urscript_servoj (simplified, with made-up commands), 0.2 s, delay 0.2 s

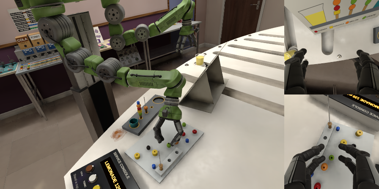R joints -14 24 38 28 111 111 -35, 632 -201 64, 11 -53 -84, -98 -21 1, 36, tips 19 -26 146, 18 26 146, -18 26 146, -18 -26 147. L joints 34 -6 95 29 74 -163 114, 447 442 242, 0 0 -100, -28 -96 0, 126, tips 18 74 147, 18 -74 147, -18 -74 147, -18 74 147. Torso joints 829. Base. Camera 881 -604 595, -55 65 -52, 80 58 -14
right: servoj([-0.2437, 0.4193, 0.6561, 0.4916, 1.9364, 1.9382, -0.6023])
right: rq_move(182)
right: set_thumb([0.019, -0.026, 0.146])
right: set_index([0.018, 0.026, 0.146])
right: set_middle([-0.018, 0.026, 0.146])
right: set_ring([-0.018, -0.026, 0.147])
left: servoj([0.5907, -0.1027, 1.6640, 0.5016, 1.2889, -2.8529, 1.9855])
left: rq_move(0)
left: set_thumb([0.018, 0.074, 0.147])
left: set_index([0.018, -0.074, 0.147])
left: set_middle([-0.018, -0.074, 0.147])
left: set_ring([-0.018, 0.074, 0.147])
set_torso([0.829])
set_base([0.000, 0.000, 0.0000])

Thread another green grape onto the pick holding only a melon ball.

right: servoj([-0.2445, 0.4416, 0.5917, 0.4897, 1.9652, 1.8814, -0.5494])
right: rq_move(198)
right: set_thumb([0.019, -0.022, 0.146])
right: set_index([0.018, 0.022, 0.146])
right: set_middle([-0.018, 0.021, 0.146])
right: set_ring([-0.018, -0.022, 0.147])
left: servoj([0.5898, -0.0995, 1.6614, 0.5004, 1.2883, -2.8524, 1.9858])
set_base([0.000, 0.000, -0.0003])
